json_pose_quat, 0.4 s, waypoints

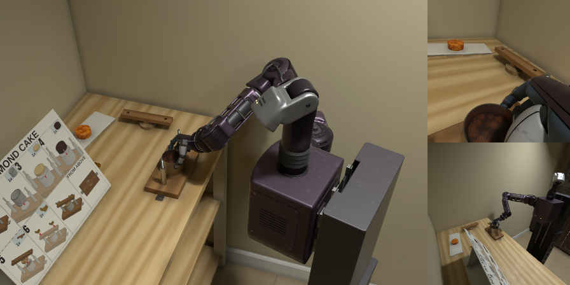R 502 -159 932, 35 38 -86, 79 -62 5, 41, tips 13 3 104, 13 76 105, 5 37 53, -8 36 47, -18 35 43. Base. Camera -231 751 2042, 40 -63 -67, -84 -54 -1
{"arm": {"position": [0.502, -0.159, 0.932], "rotation": [0.095, -0.864, -0.428, -0.249], "gripper": 0.041, "thumb": [0.013, 0.003, 0.104], "index": [0.013, 0.076, 0.105], "middle": [0.005, 0.037, 0.053], "ring": [-0.008, 0.036, 0.047], "little": [-0.018, 0.035, 0.043]}, "base": [0.000, 0.000, 0.000]}

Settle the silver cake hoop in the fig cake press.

{"arm": {"position": [0.500, -0.158, 0.931], "rotation": [0.101, -0.866, -0.426, -0.242], "gripper": 0.025, "thumb": [0.013, 0.012, 0.105], "index": [0.013, 0.066, 0.105], "little": [-0.018, 0.034, 0.043]}}
